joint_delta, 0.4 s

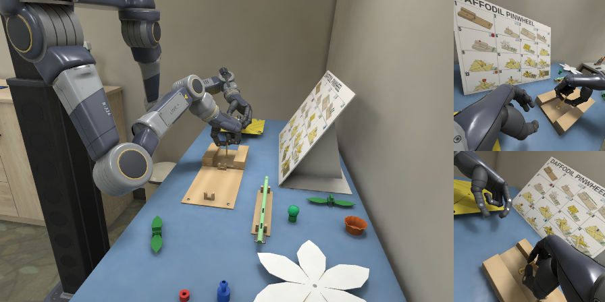R joints 14 35 -80 105 10 -75 52, 392 100 829, 0 16 -99, 90 43 7, 0, tips 17 36 106, 19 53 108, 7 44 71, -10 41 63, -21 40 57. L joints 89 24 -59 91 82 -95 -12, 391 253 855, -21 -76 -62, -97 26 0, 26, tips 15 -26 125, 24 -68 125, 6 -67 125, -10 -41 66, -21 -39 60. Torso joints 541. Base. Camera 524 -747 1182, -14 91 -39, 99 17 3

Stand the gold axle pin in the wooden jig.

R500500500500500500500506t500495501i499507500m500500500r500500500l500500500 L500500500500500500500499t500500500i500500500r500500500l500500500 B500500500
